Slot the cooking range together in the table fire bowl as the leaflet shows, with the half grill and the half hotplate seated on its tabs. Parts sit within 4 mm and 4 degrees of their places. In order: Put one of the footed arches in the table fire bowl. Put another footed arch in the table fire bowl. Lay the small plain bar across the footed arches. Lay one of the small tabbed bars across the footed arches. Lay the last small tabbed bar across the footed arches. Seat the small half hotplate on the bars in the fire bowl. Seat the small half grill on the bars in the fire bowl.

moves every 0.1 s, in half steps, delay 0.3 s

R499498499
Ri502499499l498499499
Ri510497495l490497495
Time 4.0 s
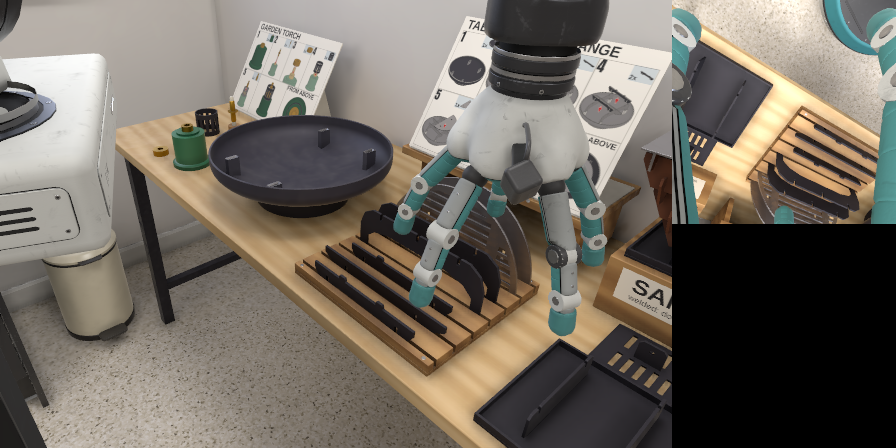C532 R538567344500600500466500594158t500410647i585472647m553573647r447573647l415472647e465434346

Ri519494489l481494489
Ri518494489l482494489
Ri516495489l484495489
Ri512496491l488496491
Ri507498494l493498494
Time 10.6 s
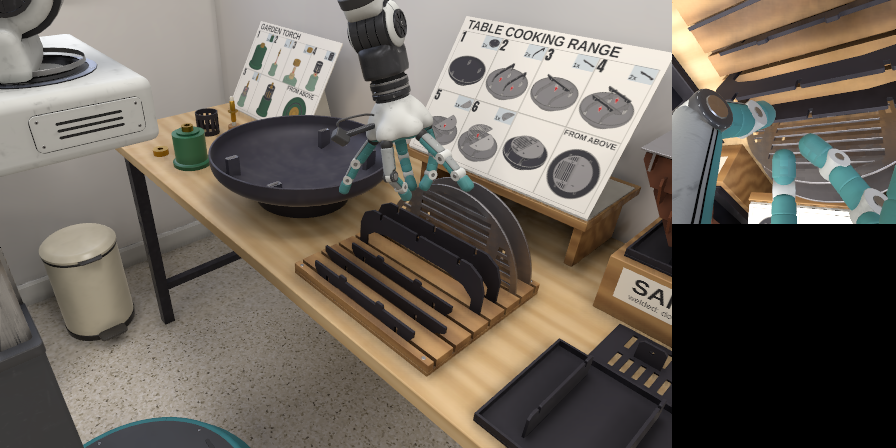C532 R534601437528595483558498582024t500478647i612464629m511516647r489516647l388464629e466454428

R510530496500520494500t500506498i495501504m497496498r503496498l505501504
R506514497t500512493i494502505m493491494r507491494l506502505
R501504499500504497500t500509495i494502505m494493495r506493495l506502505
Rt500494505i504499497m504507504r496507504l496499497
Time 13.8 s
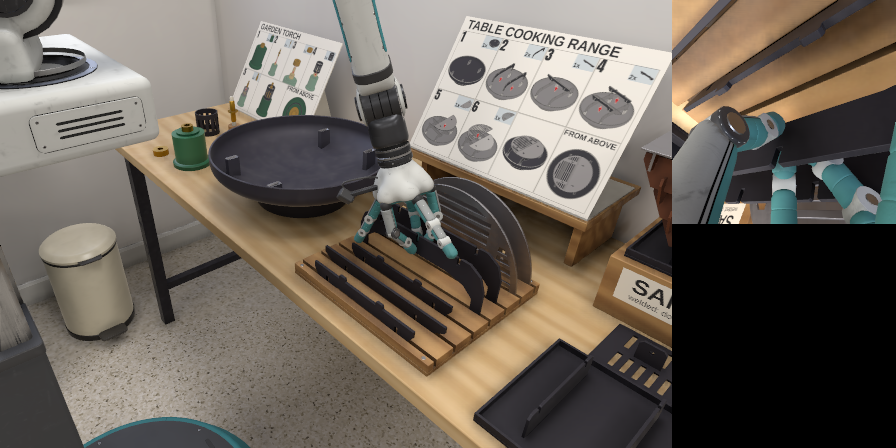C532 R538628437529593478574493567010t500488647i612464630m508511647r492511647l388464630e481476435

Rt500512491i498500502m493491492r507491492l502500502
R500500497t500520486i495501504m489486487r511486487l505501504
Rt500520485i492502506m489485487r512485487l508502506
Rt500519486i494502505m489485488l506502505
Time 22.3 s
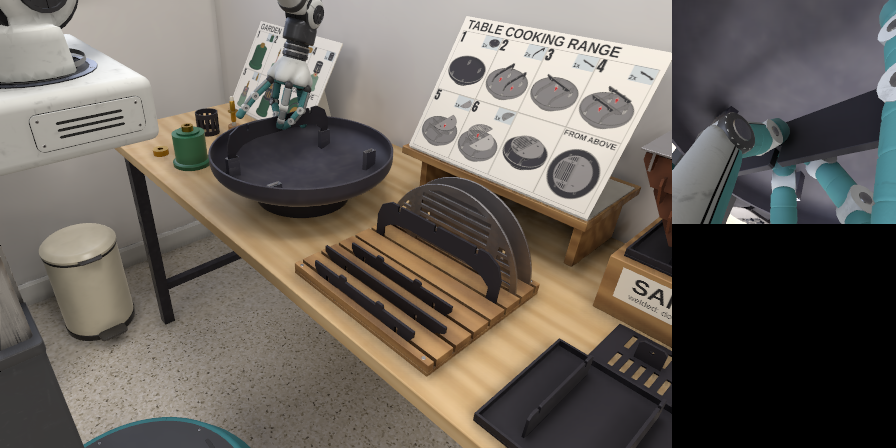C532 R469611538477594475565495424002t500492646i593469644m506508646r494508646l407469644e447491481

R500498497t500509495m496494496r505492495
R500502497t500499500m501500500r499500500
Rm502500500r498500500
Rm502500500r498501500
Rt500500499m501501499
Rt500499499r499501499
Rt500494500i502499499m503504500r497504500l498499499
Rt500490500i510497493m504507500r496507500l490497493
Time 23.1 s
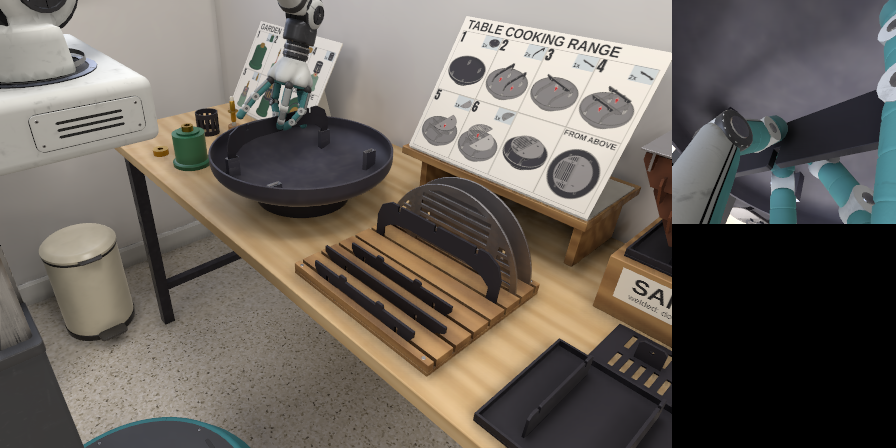C532 R469611538477594475565496424006t500490646i593469644m508509647r492509646l407469644e447491481

Rt500492501i514496490m503505501l486496490
Rt500496501i513496490r499503501l487496490
Ri511497491l489497491
Ri508498494l492498494
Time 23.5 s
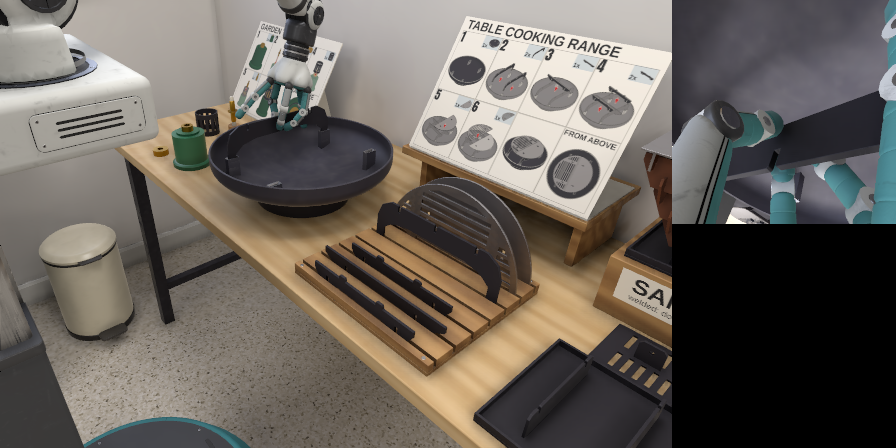C532 R469611538477594475565495424015t500485646i595469643m510512646r490512646l405469643e447491481

Ri505498496l495498496
R499496499
hold
R500496497
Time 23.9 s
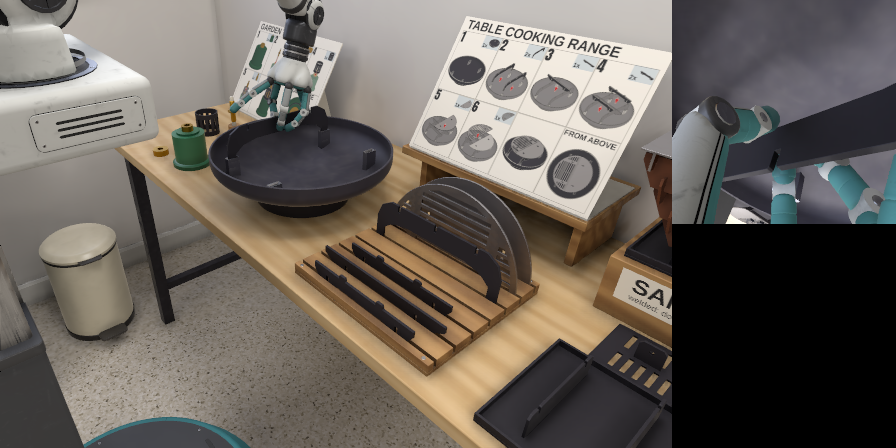C532 R469611538477594475565495424022t500481647i611464631m511515647r489516647l389464630e447491481

hold
R500496497
hold
hold
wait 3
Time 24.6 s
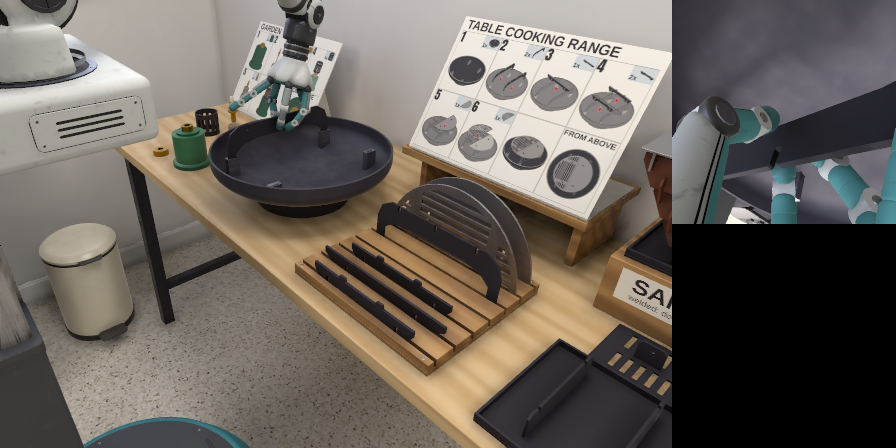C532 R469611539477594475565495424022t500481647i612463630m511515647r489515647l388463630e447491481

R500498494
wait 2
R500494497
R500472497
R500444497
R503418495501498499500
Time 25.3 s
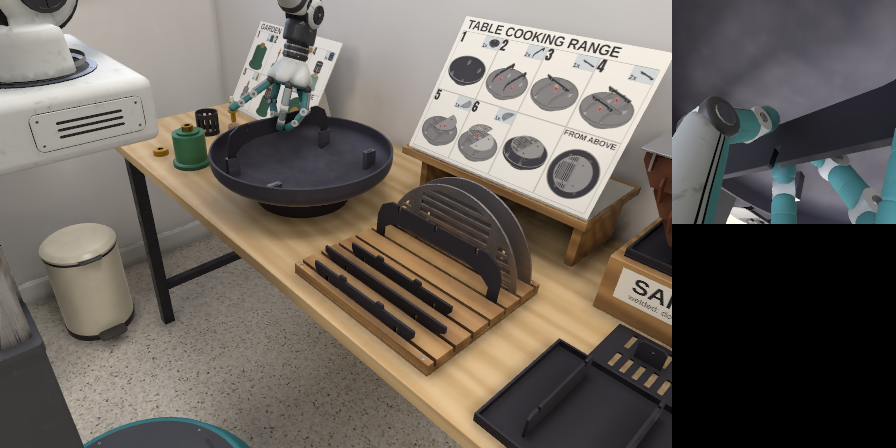C532 R469611538477594475565495424022t500481647i612463630m511515647r489515647l388463630e447491481

R508410485500494500500
R526428466500482500500
R543458446499472501500
R553482433499466501500
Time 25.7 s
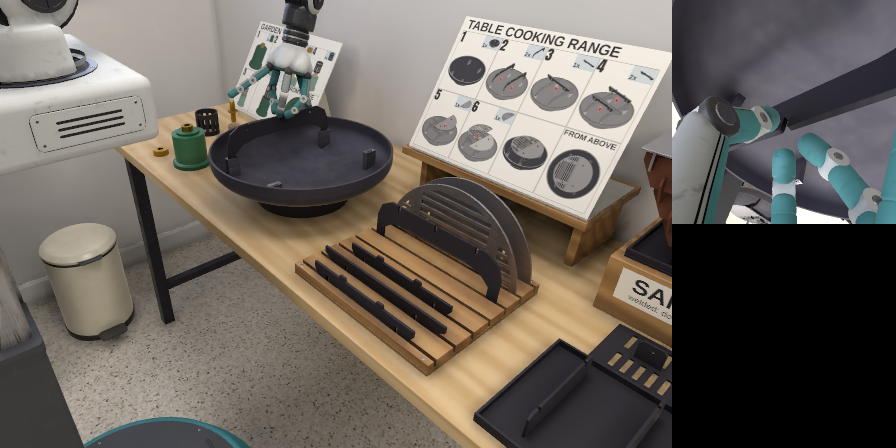C532 R469603538477594475565496424022t500481647i612463630m511515647r489515647l388463630e446483478

R556494431499464499500
R555498432499462499500
R555498432499462499500
R555498429499464499500
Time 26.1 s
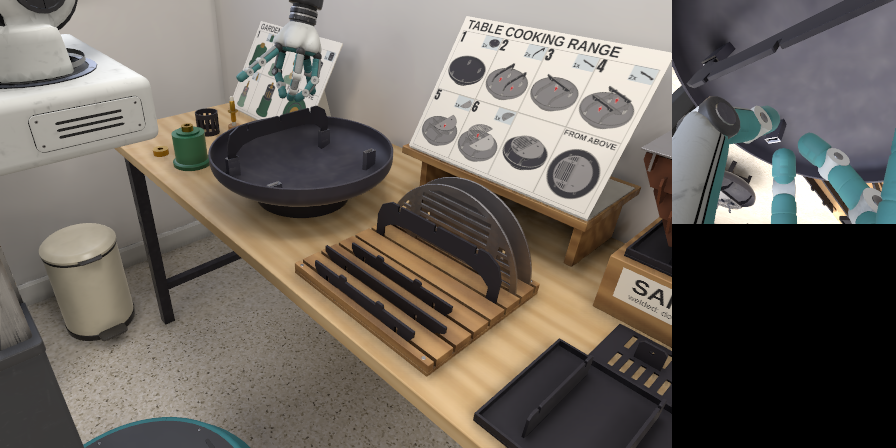C532 R477590528482594471578496437022t500481647i612463630m511515647r489515647l388463630e447474472

R555498429499464499500
R556498431499464499500
R555496432499464499500
R553498431499464499500
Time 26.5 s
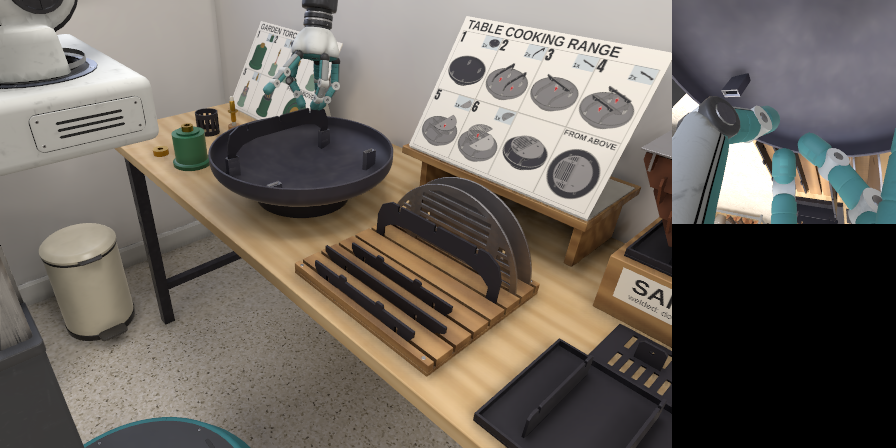C532 R489591513491594467592495461022t500481647i612463630m511515647r489515647l388463630e450469466

R553498431499462499500
R555498432499462499500
R555496432499464499500
R555500429499464499500
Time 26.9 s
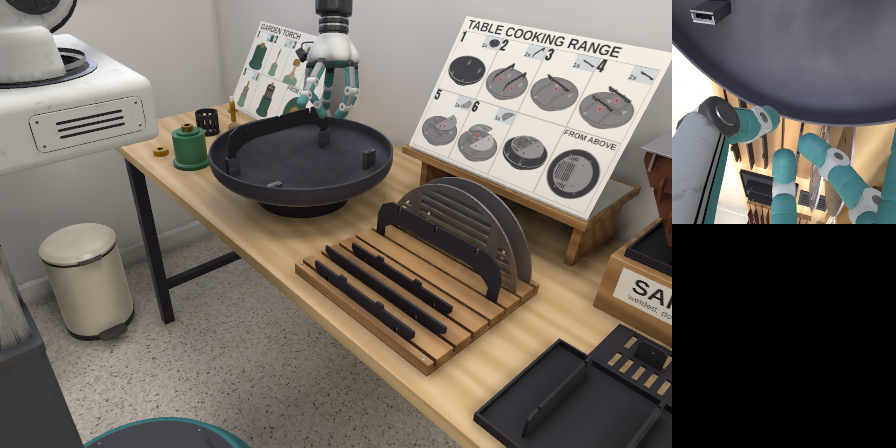C532 R500590501500594466599495484022t500481647i612463630m511515647r489515647l388463630e453464460

R556502428499464499500
R559508425499464499500
R561514424500464497500
R562524423500466497500
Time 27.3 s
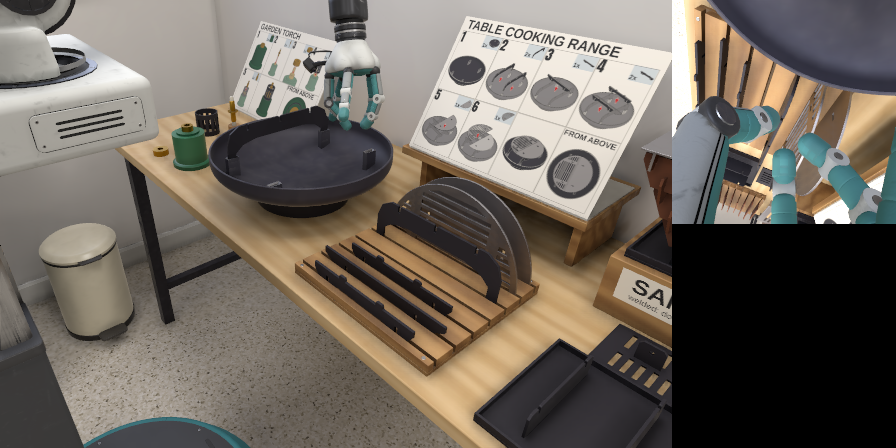C532 R514590484511594466599494515022t500481647i612463630m511515647r489515647l388463630e456460453

R562534423499468499500
R561544424500470500500
R561548427500474500500
R555548429499476499500
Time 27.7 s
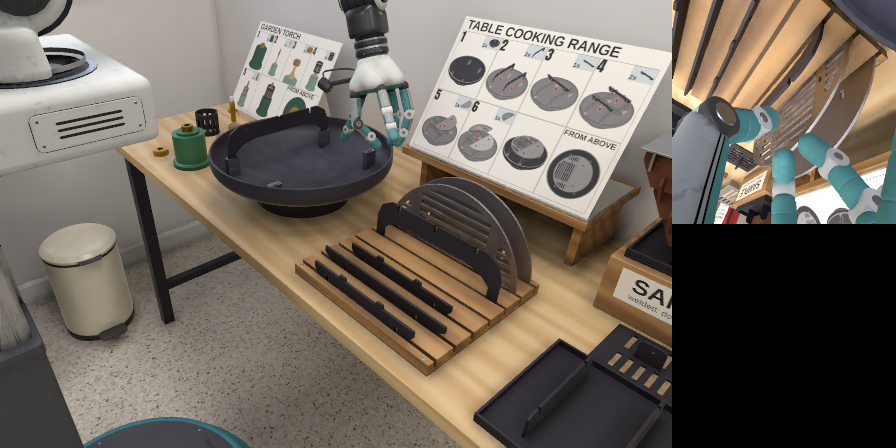C532 R527594468520593470591493541022t500481647i612463630m511515647r489515647l388463630e461459445

R550544436500478497500
R541538447500482497500
R531530459500488497500
R515514478500494500500
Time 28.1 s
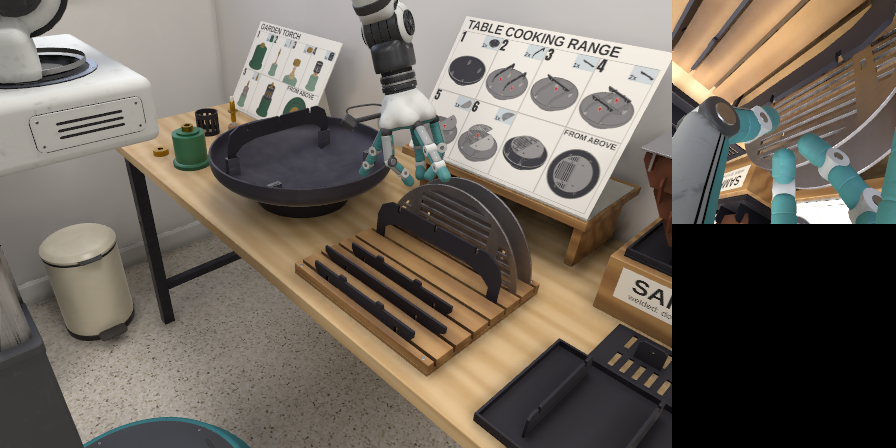C532 R540604453525593474581494559022t500481647i612463630m511515647r489515647l388463630e470464439

R505502493500498500500
R500498500
hold
R499502499
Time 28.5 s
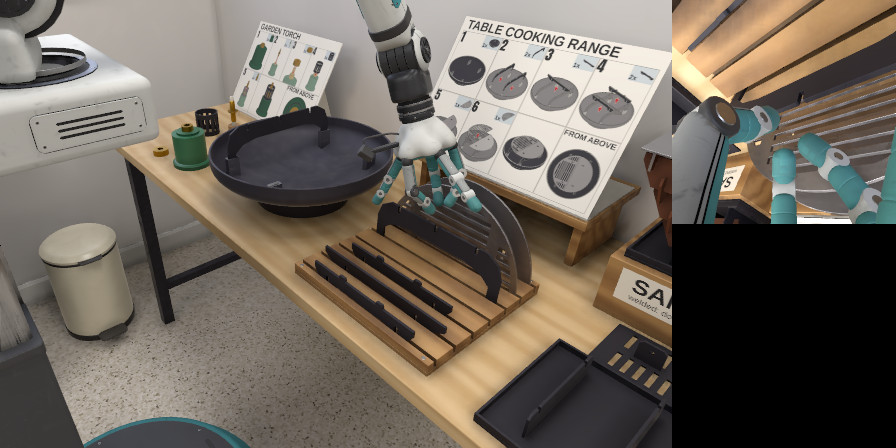C532 R546611444529593477575493566022t500481647i612463630m511515647r489515647l388463630e476468435

R501520501499500501500
R503540506497500503500
R500554506497500503500
R500556503
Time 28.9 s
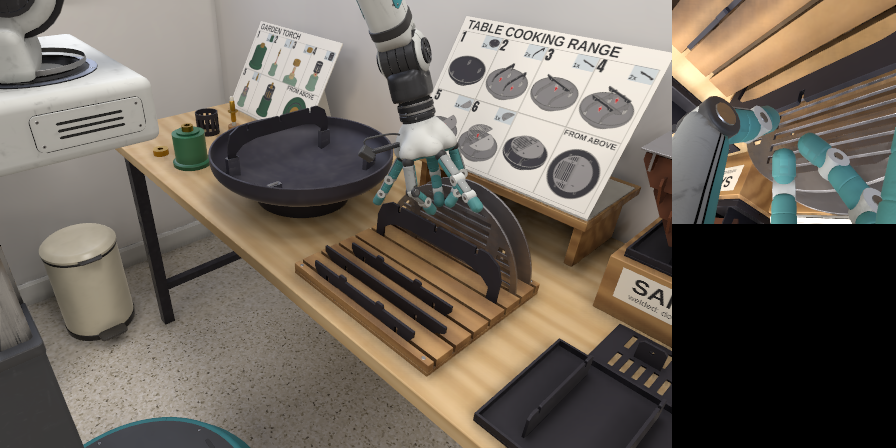C532 R547611444529593477574493567022t500481647i612463630m511515647r489515647l388463630e476469435

R499550499
R499540499
R499524499
hold
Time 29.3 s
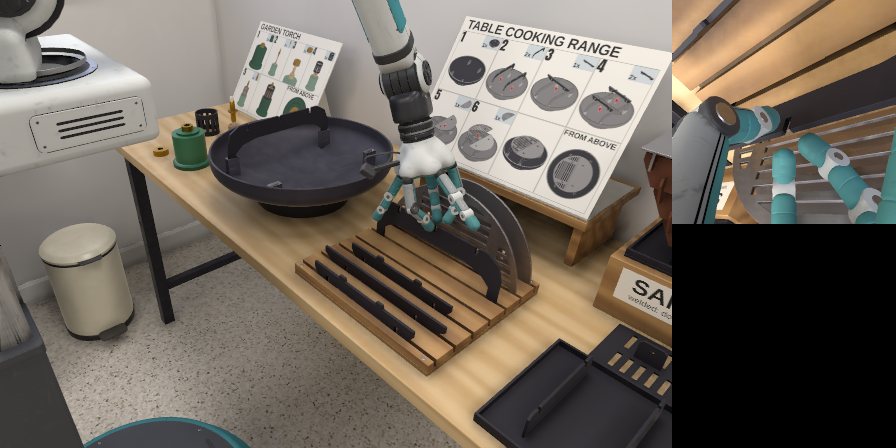C532 R547620445527593476574496567022t500481647i612463630m511515647r489515647l388463630e480477438

hold
hold
hold
Rt500502500m498498500r501498500
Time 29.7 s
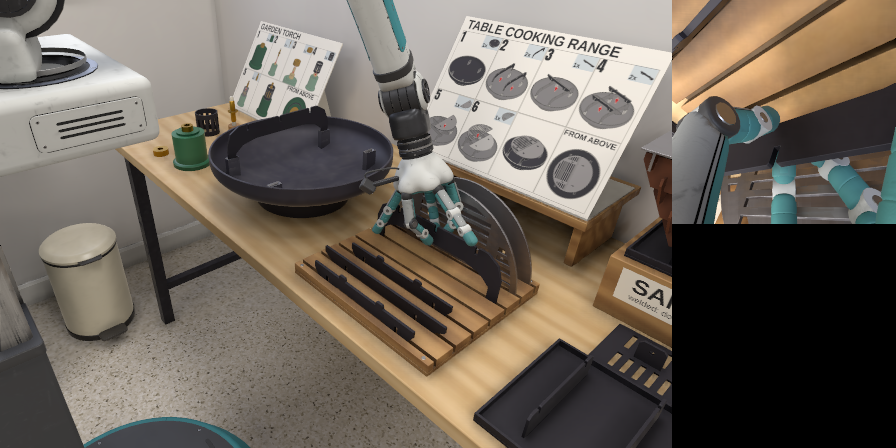C532 R547628445527593476574496567022t500481647i612463630m511515647r489515647l388463630e483482439

Rt500506500m496496500r503495500
Rm496495500
Rt500506500m496495500r504495500
Rt500506499m497495499r504495499
Rt500506499m496495499r504495499
Rt500505500m496494501r504495500
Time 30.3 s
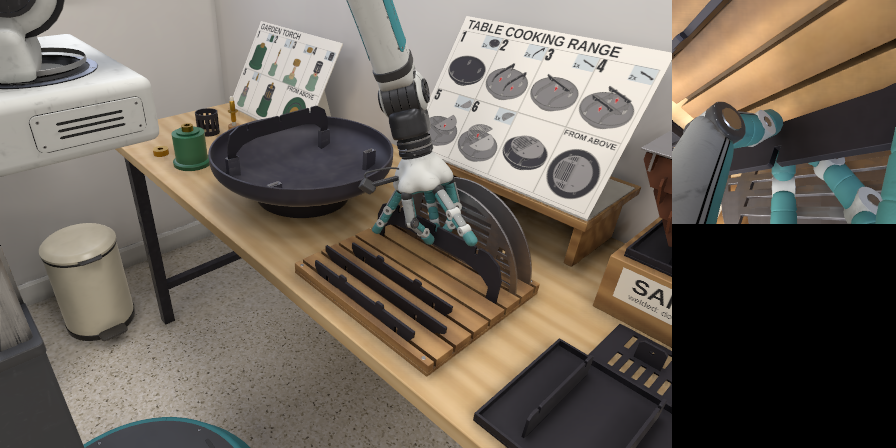C532 R547628445527593476574496567014t500486647i612463630m509512647r491512647l388463630e483482439

Rt500501499m498497499r503497499
Rt500508494i499501501m495493494r506493494l501501501
Rt500516488i496502504m490488487r510487488l504502504
Rt500521485i493502506m488484485r513484485l507503506
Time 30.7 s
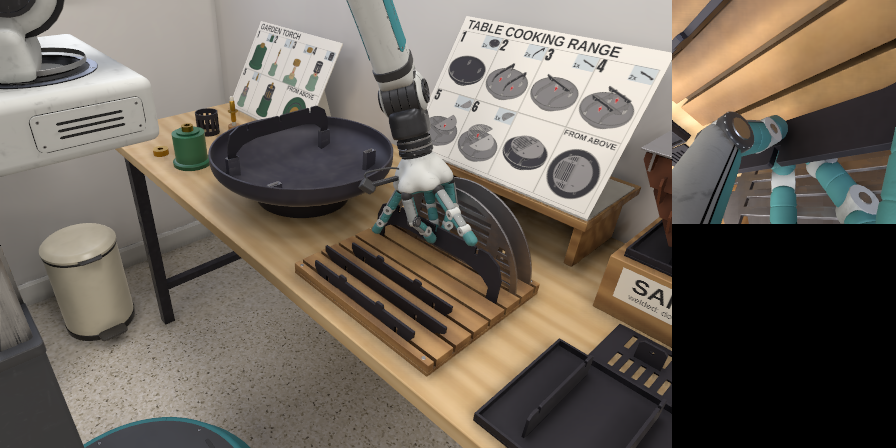C532 R547628445527593476574496567005t500490647i612463630m507509648r493509648l388463630e483482439

Ri494502505m488485487r512485487l506502505
Rt500519487i494502505l506502505
Ri494502505l506502505
Ri494502505l506502505
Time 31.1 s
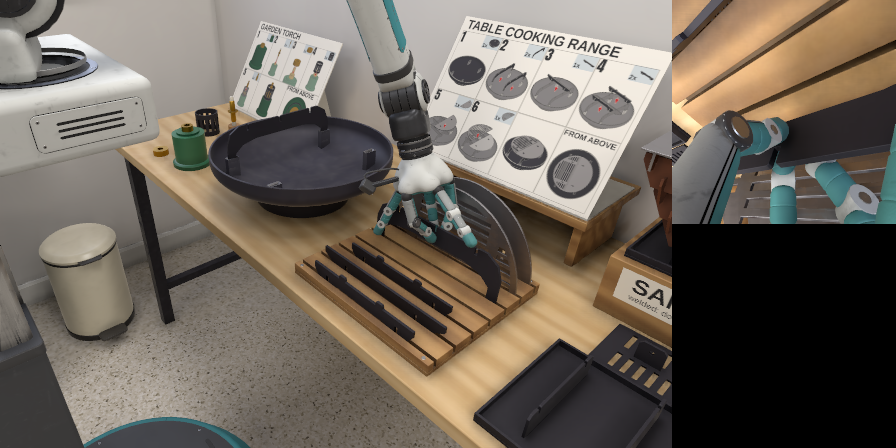C532 R547628445527593476574496567002t500492645i609465633m506507646r494507646l391465633e483482439

hold
hold
R497494500
hold
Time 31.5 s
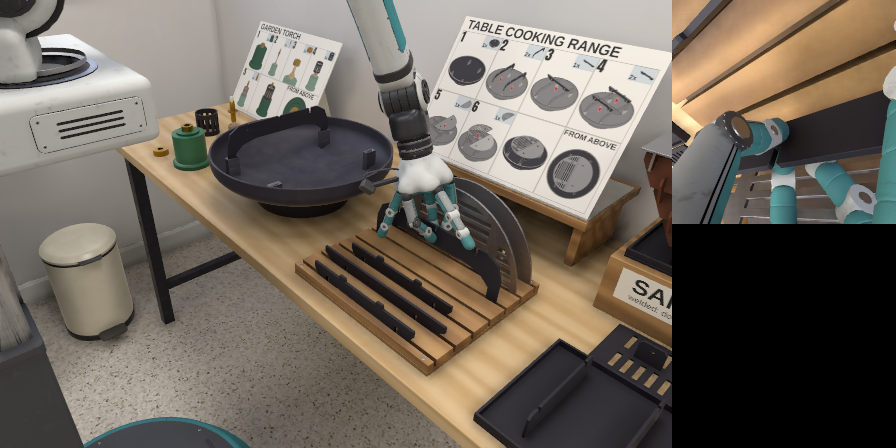C532 R547628445527593476574496567002t500492645i602467638m506507646r494507646l398467638e483482439

R499494501
hold
hold
hold
R499476499
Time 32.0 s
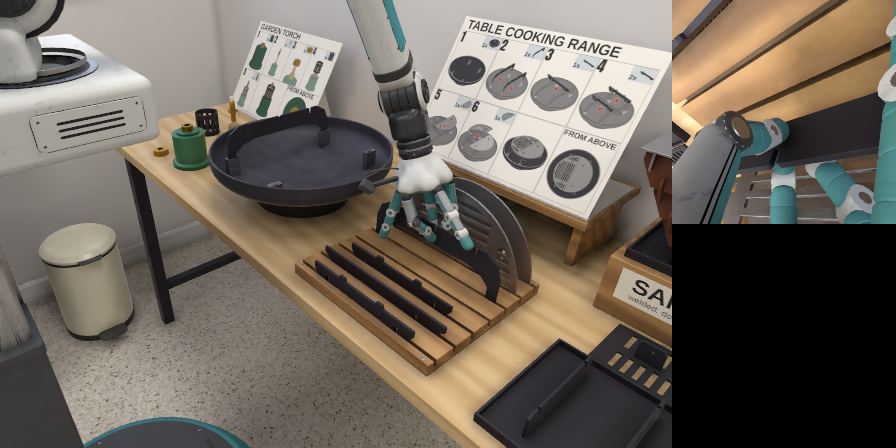C532 R547628445527593476574496567002t500492645i600468640m506507646r494507646l400468640e482482439

R499456499
R499436499
R497422500
R497404500
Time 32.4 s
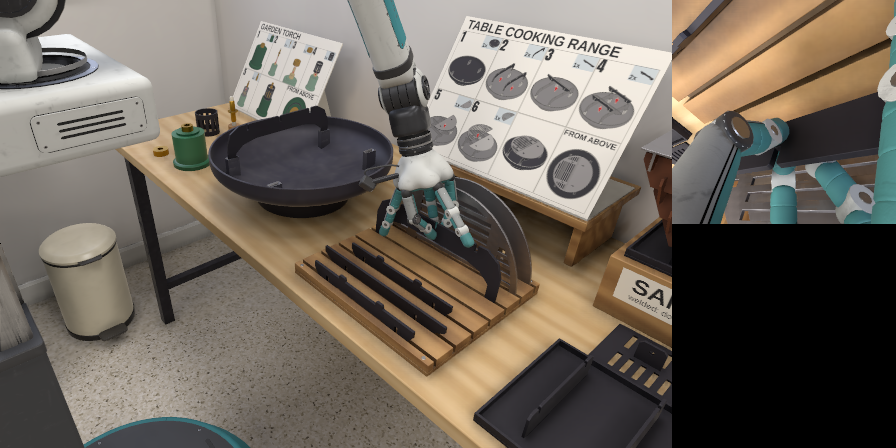C532 R547625445527593476574496567002t500492645i600468640m506507646r495507646l400468640e482481439

R496394501
R493390507499506501500
R485396516499514501500
R473422533500524500500
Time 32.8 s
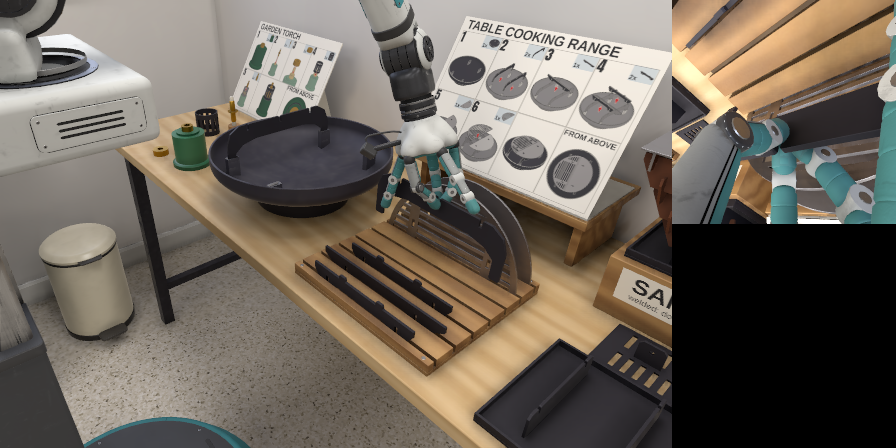C532 R547608446527593476574495567001t500492645i600468640m506507646r495507646l400468640e476469436

R461454543500532500500
R459478547499538501500
R461490549500538500500
R459494547500538500500
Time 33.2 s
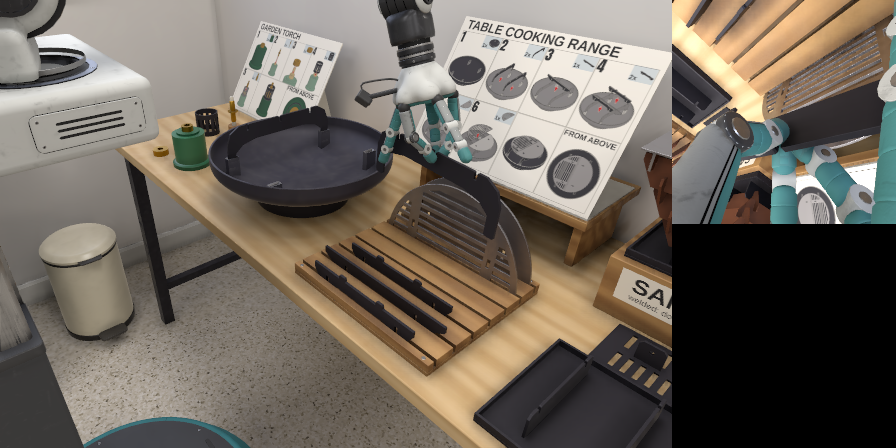C532 R544590449525593473580496559001t500492645i600468640m506507646r495507646l400468640e466458434

R458494546500538500500
R458494546500538500500
R458496546500538500500
R461494546501538501500
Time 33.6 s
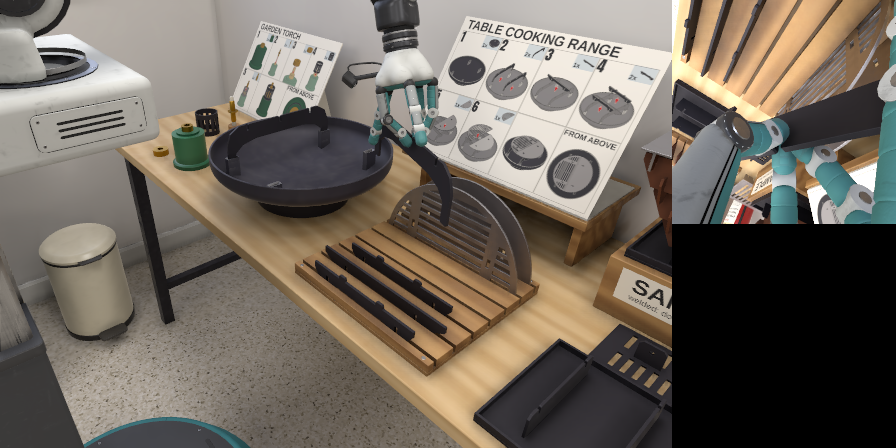C532 R534588461515593466595496531001t500492645i600468640m506507646r495507646l400468640e464458441

R461494546501538501500
R459494545500536500500t500518488m487485487r511484487
R459494547500536500500
R459496547501538501500
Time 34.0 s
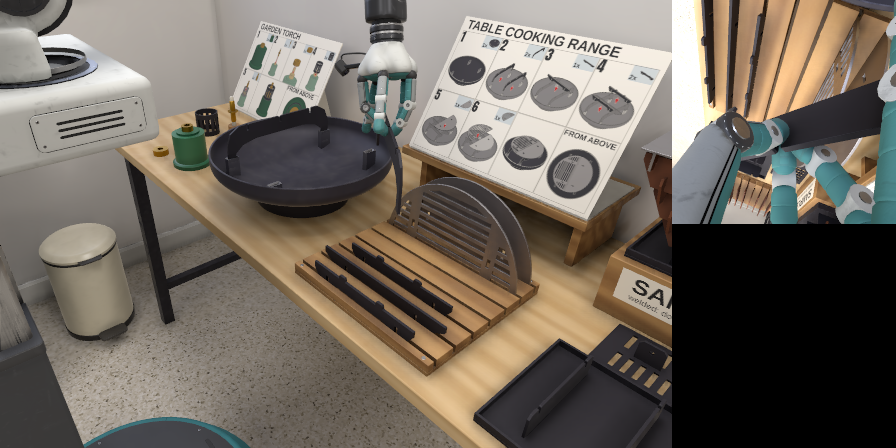C532 R526588470506593464600496507001t500492645i600468640m506507646r495507646l400468640e462461446

R458500546501538501500
R456500547501538499500
R458500549501538499500
R458502549501536501500
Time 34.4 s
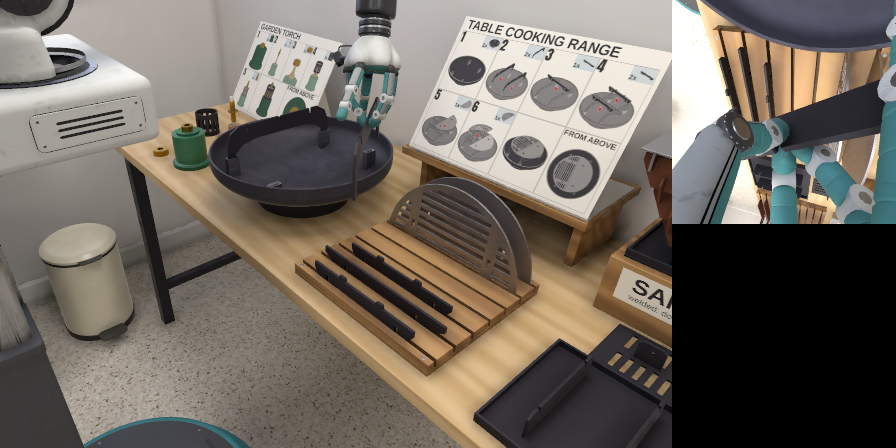C532 R516588482494593464597496475001t500492645i600468640m506507646r495507646l400468640e461464452

R458502549501536501500
R455502549501538501500
R456504547501538501500
R462518542500534500500
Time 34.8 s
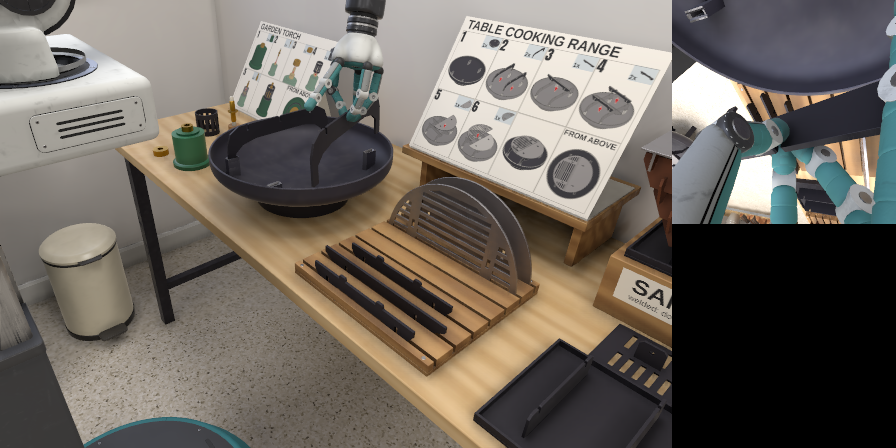C532 R507589494485593467586496449001t500492646i600468640m506507646r495507646l400468640e460467456

R470532532500526500500
R481538517501516501500
R494534505t500517488m486485486
R499520499501502499500
